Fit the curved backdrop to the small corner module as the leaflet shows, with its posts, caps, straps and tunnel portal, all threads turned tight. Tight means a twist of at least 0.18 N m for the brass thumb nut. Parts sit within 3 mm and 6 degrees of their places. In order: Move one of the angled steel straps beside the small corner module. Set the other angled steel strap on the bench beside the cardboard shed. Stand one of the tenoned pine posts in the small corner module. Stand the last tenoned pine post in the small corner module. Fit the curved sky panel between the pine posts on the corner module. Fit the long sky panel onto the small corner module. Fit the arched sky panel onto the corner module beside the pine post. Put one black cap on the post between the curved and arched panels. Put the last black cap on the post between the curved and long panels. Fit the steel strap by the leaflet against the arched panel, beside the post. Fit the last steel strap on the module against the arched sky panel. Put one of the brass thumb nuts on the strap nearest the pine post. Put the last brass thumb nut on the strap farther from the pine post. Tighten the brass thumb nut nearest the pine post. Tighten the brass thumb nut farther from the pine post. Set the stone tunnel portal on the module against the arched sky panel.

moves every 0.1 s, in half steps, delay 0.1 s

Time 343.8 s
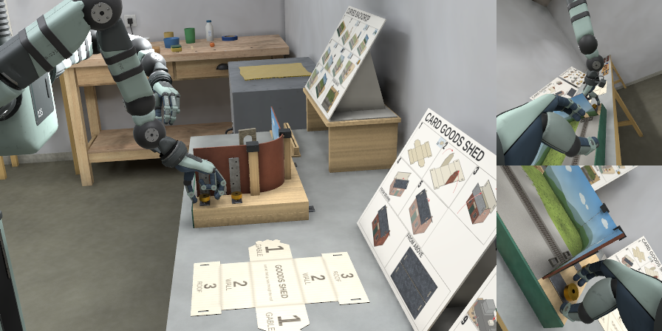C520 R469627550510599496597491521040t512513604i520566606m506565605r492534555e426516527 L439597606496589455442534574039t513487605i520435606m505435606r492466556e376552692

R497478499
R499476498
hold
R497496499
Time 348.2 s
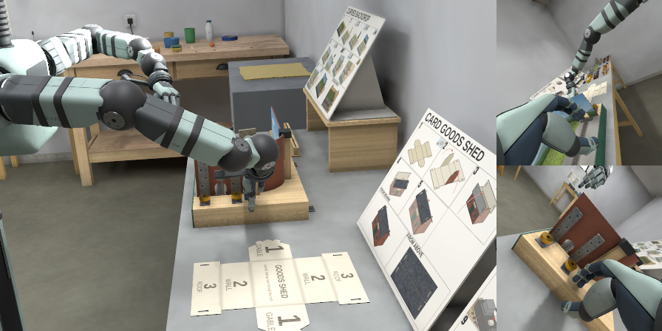C520 R494628542494599514495486599034t513516604i520562605m505562605r492534555e438556499 L439598606495589456442534574039t513487605i520435606m505435606r492466556e376552692

R451496496
R442498496
R442500500i502506501
R450502499m501505501
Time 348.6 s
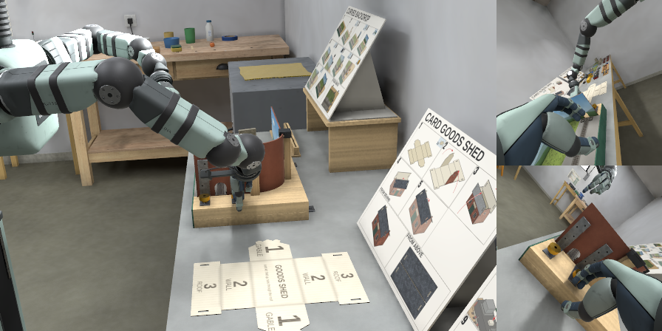C520 R487627541495599514496486599031t513516604i520561605m504558604r492534555e437546498 L439598605495589456442534574039t513487605i520435606m505435606r492466556e376552692

R497502482i500501500m501507502
R549500467m500502501
R569502493
R561502527
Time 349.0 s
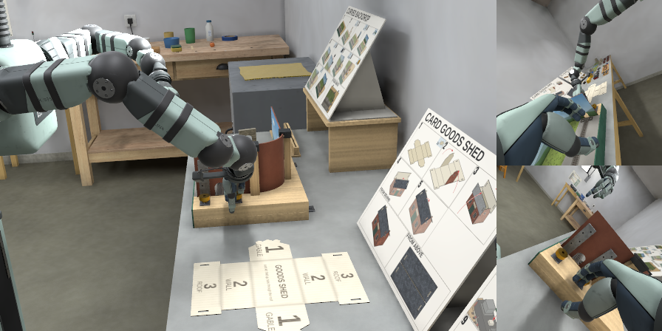C520 R488627538494599514495486599034t513516604i520563605m505563605r492534555e437553497 L439597606496589455442534574039t513487605i520435606m505435606r492466556e376552692

R516500528
R470496512
R450492499
R442498496
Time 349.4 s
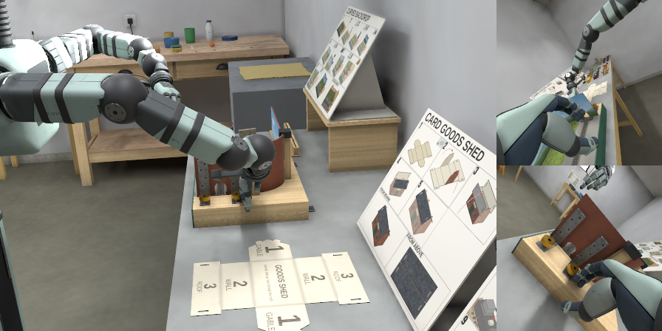C520 R490627542495599514496486599032t513516604i519558605m505563606r492534555e437550499 L439598606495589455442534574039t513487605i520435606m505435606r492466556e376552692

R441500498i502506501
R450502499m501505501
R497504482m501507501
R547500468i499500500m501502500
